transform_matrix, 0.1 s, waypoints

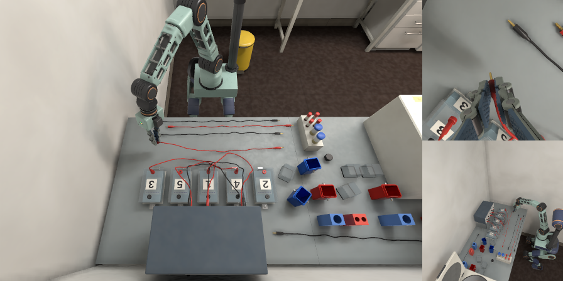R 499 -256 99, 22 -9 -97, -80 55 -23, 10. Base. Camera 887 5 889, -44 0 -90, 0 100 0
matrix: -0.554 -0.804 0.215 0.499 -0.831 0.548 -0.093 -0.256 -0.043 -0.231 -0.972 0.099; gripper: 0.010
base: 0.000 0.000 0.000

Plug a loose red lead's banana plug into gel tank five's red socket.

matrix: -0.663 -0.610 0.435 0.514 -0.613 0.775 0.152 -0.240 -0.430 -0.166 -0.887 0.128; gripper: 0.000
base: 0.000 0.000 0.001
